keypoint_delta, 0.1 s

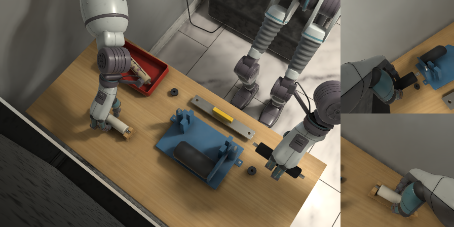R -286 1105 443, 0 100 -1, -60 -1 -80, 32, tips 22 32 154, 30 83 155, 5 84 154. L 251 971 252, 0 100 0, 61 0 80, 29, tips 21 -33 153, 30 -81 154, 6 -82 155. Base. Camera 1142, -6 92 38, 100 7 0

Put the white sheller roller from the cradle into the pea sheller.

R500500500495500493505500507t500509498i500495498m500499499 L500499500491500488509500512t502479494i499512496m500508497 B500500500
